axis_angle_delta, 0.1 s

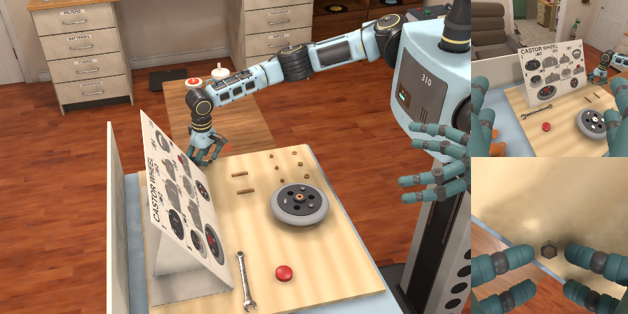R 611 -288 7, 0 1 -100, 75 66 0, 23, tips 19 -19 109, 19 20 109, -19 20 108, -19 -20 109. L 333 346 445, 78 -56 -27, -55 -83 11, 112, tips 19 66 131, 19 -66 131, -19 -66 131, -19 66 131. Base. Camera 721 883 942, -14 -78 -62, -98 21 -4

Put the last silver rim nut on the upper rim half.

right position: 0.0 0.0 0.2; rotation: -0.77 0.33 -0.54 0.1; gripper: 2.3; thumb: 0.0 0.0 0.1; index: 0.0 0.0 0.0; middle: 0.0 0.0 0.0; ring: 0.0 0.0 0.0
left position: 0.1 0.0 0.0
base: 0.0 0.0 0.0
